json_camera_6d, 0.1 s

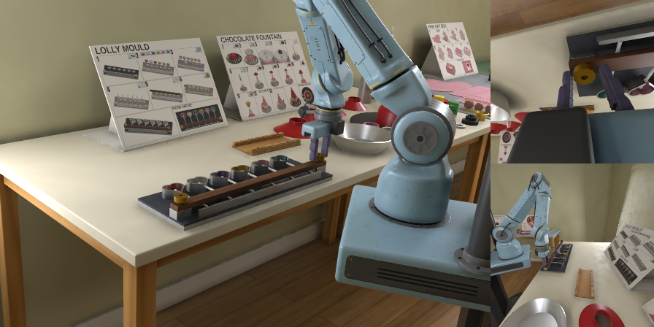R 201 -29 1466, -7 94 35, -68 21 -70, 37. Base. Camera 1303, 7 -94 -34
{"arm": {"position": [0.201, -0.029, 1.466], "rotation": [0.727, 0.286, -0.624, -0.683, 0.209, -0.700], "gripper": 0.037}, "base": [0.000, 0.000, 0.000]}

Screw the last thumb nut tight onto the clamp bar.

{"arm": {"position": [0.194, -0.031, 1.470], "rotation": [0.958, 0.163, -0.236, -0.277, 0.315, -0.908], "gripper": 0.037}, "base": [0.000, 0.000, 0.000]}
